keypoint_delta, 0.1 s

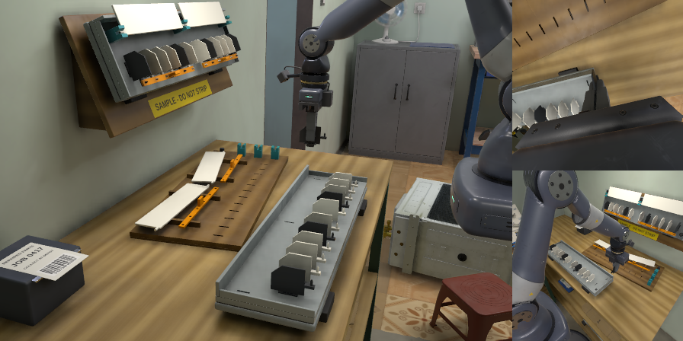R 141 328 1157, 0 100 0, 30 0 96, 1. Base. Camera 467, 1 34 94, 100 -2 0

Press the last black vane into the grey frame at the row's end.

R539506452502500505500500496 B500500500
